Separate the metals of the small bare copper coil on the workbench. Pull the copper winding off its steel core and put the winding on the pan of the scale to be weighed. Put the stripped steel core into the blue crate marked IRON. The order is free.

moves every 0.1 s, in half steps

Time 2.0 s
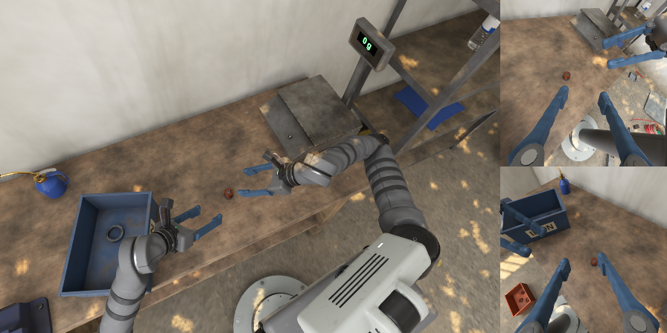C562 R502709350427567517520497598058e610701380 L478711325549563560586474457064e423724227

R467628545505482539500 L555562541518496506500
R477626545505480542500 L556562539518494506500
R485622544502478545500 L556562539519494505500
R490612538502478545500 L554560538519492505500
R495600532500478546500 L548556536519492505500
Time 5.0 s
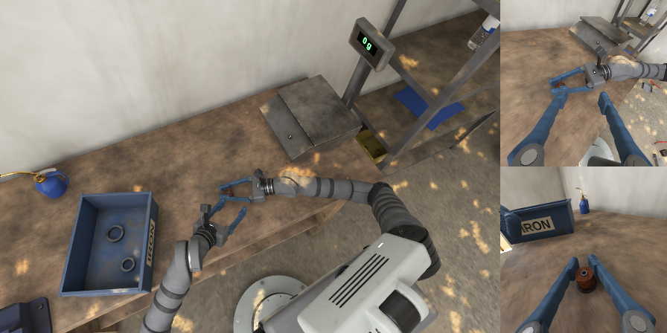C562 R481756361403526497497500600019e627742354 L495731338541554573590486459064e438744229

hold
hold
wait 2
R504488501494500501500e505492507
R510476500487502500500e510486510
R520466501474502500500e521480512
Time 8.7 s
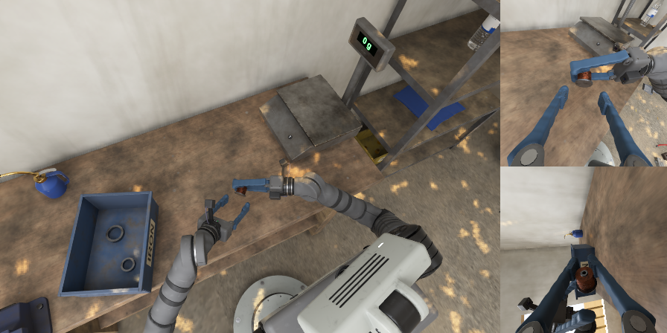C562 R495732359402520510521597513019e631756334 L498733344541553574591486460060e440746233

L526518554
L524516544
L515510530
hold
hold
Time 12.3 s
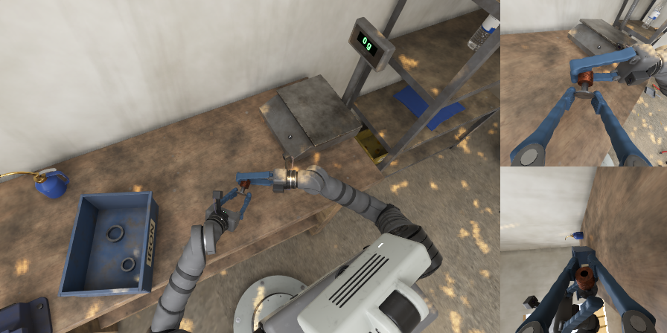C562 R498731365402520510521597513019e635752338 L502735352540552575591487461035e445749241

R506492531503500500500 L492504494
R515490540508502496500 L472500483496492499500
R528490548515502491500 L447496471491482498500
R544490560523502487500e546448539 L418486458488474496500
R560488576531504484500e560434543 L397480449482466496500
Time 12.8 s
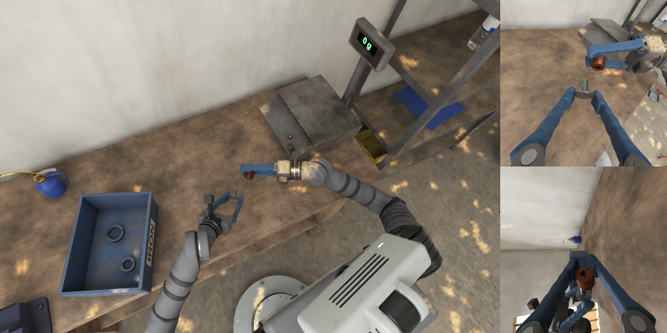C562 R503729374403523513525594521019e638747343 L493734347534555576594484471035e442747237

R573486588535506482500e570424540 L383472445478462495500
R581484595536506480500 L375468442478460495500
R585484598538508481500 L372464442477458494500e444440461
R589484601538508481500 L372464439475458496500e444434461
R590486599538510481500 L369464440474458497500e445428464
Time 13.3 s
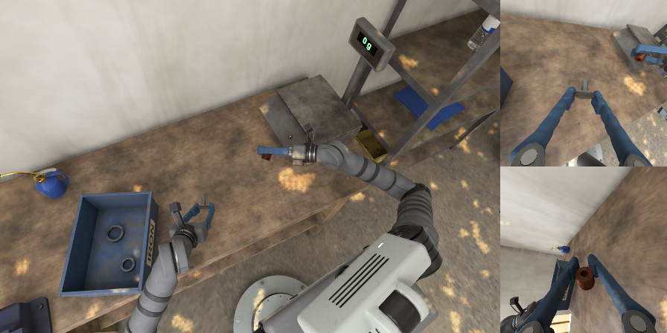C562 R519726393408530524538582543019e653732349 L468728335515566574597478500035e431737228

R590488599536510480500 L368466438472458496500
R590488599536512480500 L368468438472458496500
R591488600536512480500 L368472438471458498500
R593490599537514479500 L368476438471458498500
R593492599537514479500 L368482438470458499500
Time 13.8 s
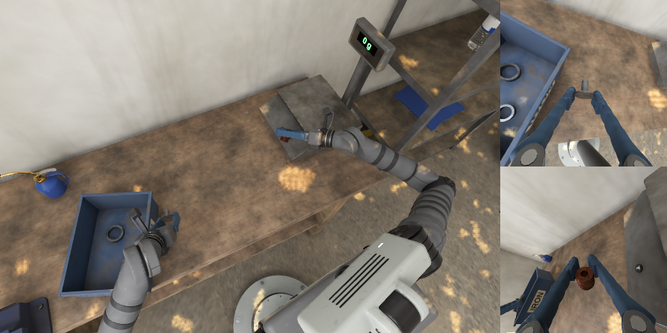C562 R537724413415535539552563558019e665718349 L442722323497579562592478532035e421721219

R591492598537516479500e540442491 L368490438470458499500e466410455
R589494596537516479500e535448492 L368500438470460499500
R588494595537516479500e530456491 L368512438469460501500
R585496593536516477500e523468490 L370522438470460502500
R582498590536518477500e516482490 L374538441469462504500e488440470
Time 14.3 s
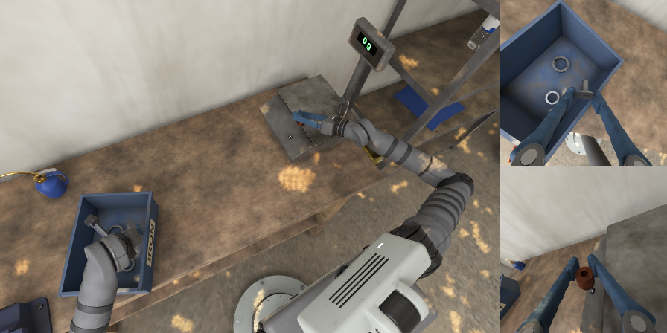C562 R555723432425534557566538565019e672707348 L416724311484590541580487559035e416706211

R581502587536518477500 L377554443471462505500e491452475
R577506584536518477500 L385572449473468504500
R573508578533520478500 L395588455478474505500
R567510571533520478500 L411604465486484504500
R558514562529518480500 L426614474492490504500
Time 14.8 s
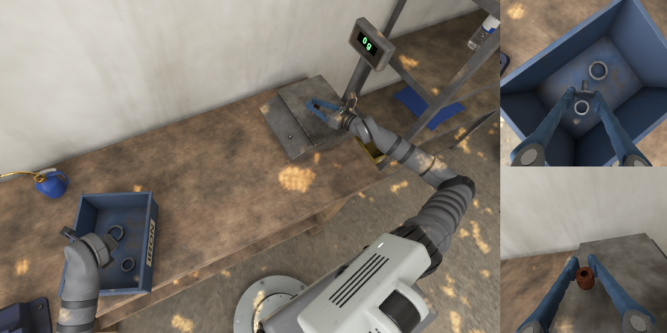C562 R569724448438529573578512562019e673708346 L395740302476594523567499574035e416701207

R549520554524516483500 L446612485
R541524545518512486500e482554488 L462602496
R531530535e480558487 L476584501
R521532522e480554487 L488564503
R513524513 L493538502
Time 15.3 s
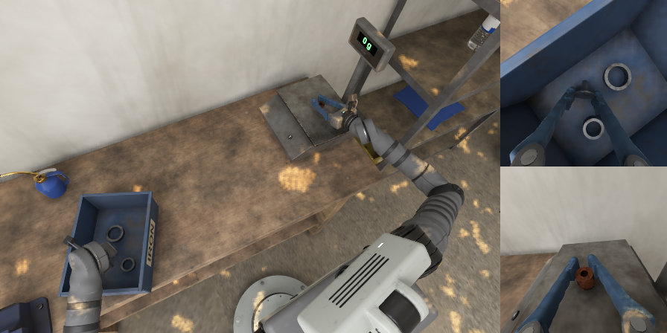C562 R576729455444526579582500558019e670718343 L388758301475594522566501575035e418707205

hold
L500506500
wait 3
R500500500500500500540 L500500500500500500529
hold
hold
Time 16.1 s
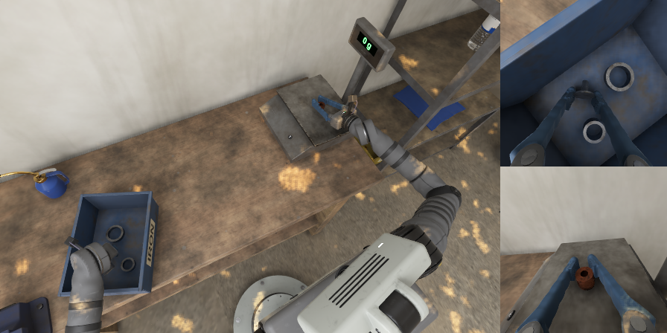C562 R577730456445526579582500557019e669721343 L388759301474594522566501575035e419708205

hold
hold
hold
hold
hold
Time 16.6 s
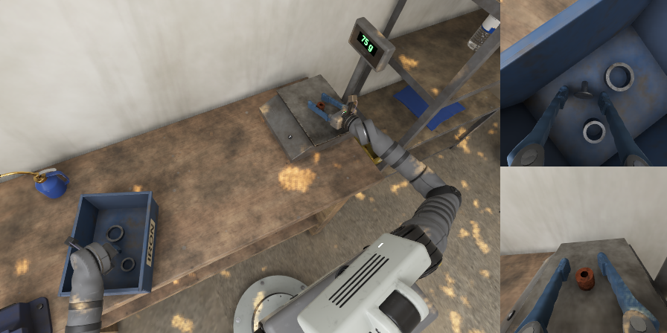C562 R577730456445526579582500557059e669721343 L388759301474594522566501575064e419708205

R505490491 L501486498
R517470475 L505462497
R533448455 L508432493
R548428433 L510404490
R552422421 L513384487
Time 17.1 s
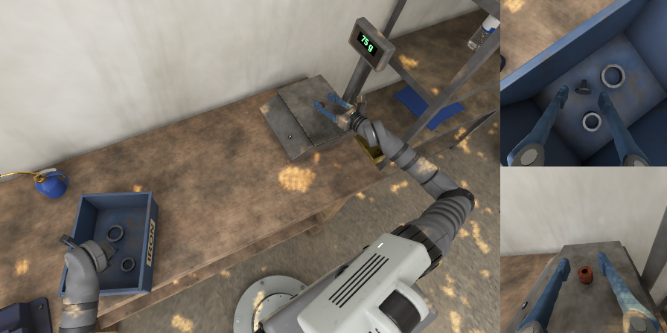C562 R582722448445526579582500557059e675716339 L389748300474594522566501575064e417704204

R551424420 L516372487
R539440434 L516368487
R525462459 L516366487
R512482482 L514372488
L514384488
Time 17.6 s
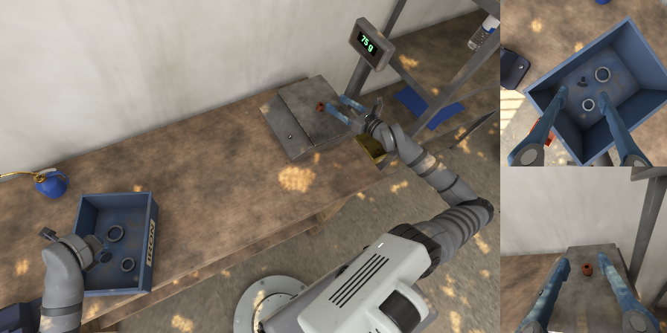C562 R588713438445526579582500557059e682711329 L392722297474594522566501575064e415693205

L510412490
L508446493
hold
hold
hold
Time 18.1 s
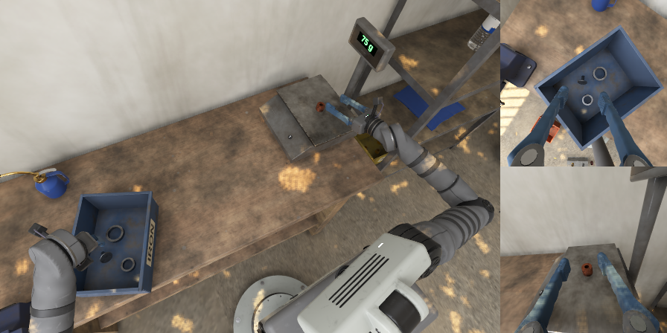C562 R589713438445526579582500557059e683711329 L393713296474594522566501575064e414689207

hold
hold
hold
hold
hold
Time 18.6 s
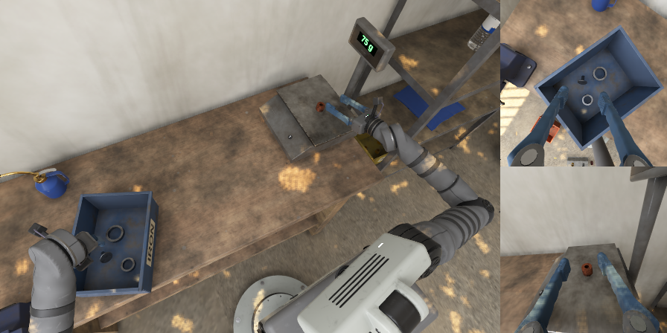C562 R589713438445526579582500557059e683711329 L393713296474594522566501575064e414689207

hold
hold
hold
hold
hold
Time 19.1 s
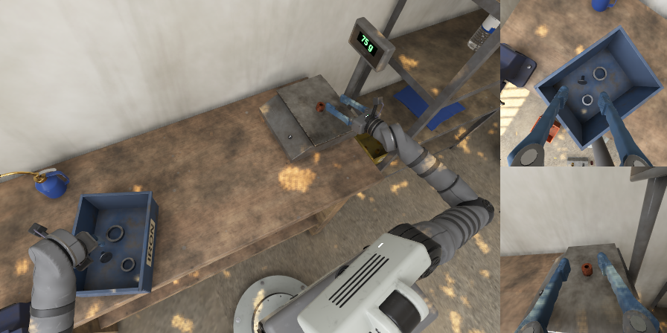C562 R589713438445526579582500557059e683711329 L393713296474594522566501575064e414689207

done
